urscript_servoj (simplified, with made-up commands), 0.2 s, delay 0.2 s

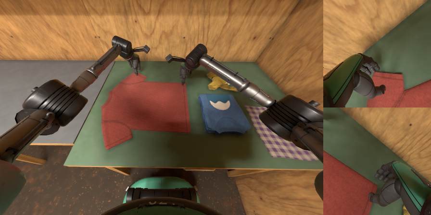R joints 72 28 -62 80 36 -73 49, 664 -122 842, -1 0 -100, 100 -6 -1, 44, tips 15 17 124, 21 76 125, 4 76 125, -12 77 122, -27 79 109. L joints 78 13 -50 44 37 -61 23, 752 152 843, -1 0 -100, -100 2 1, 43, tips 15 -18 124, 21 -76 125, 4 -77 125, -12 -77 122, -27 -79 109. Torso joints 205. Base. Head 0 43. Camera 156 0 1244, 60 0 -80, 0 -100 0
right: servoj([1.2504, 0.4933, -1.0739, 1.3920, 0.6313, -1.2722, 0.8484])
right: rq_move(139)
right: set_thumb([0.015, 0.017, 0.124])
right: set_index([0.021, 0.076, 0.125])
right: set_middle([0.004, 0.076, 0.125])
right: set_ring([-0.012, 0.077, 0.122])
right: set_little([-0.027, 0.079, 0.109])
left: servoj([1.3537, 0.2282, -0.8799, 0.7647, 0.6479, -1.0682, 0.3976])
left: rq_move(140)
left: set_thumb([0.015, -0.018, 0.124])
left: set_index([0.021, -0.076, 0.125])
left: set_middle([0.004, -0.077, 0.125])
left: set_ring([-0.012, -0.077, 0.122])
left: set_little([-0.027, -0.079, 0.109])
set_torso([0.205])
set_base([0.000, 0.000, 0.0000])
set_head([-0.0014, 0.7492])

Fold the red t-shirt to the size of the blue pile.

right: servoj([1.2434, 0.4900, -1.0768, 1.3838, 0.6245, -1.2607, 0.8498])
right: set_index([0.021, 0.076, 0.126])
right: set_little([-0.027, 0.078, 0.109])
left: servoj([1.3569, 0.2073, -0.8808, 0.7161, 0.6431, -1.0345, 0.3869])
left: set_thumb([0.015, -0.017, 0.124])
left: set_index([0.021, -0.076, 0.126])
left: set_little([-0.027, -0.078, 0.109])
set_base([0.000, 0.000, 0.0003])
set_head([-0.0034, 0.7497])
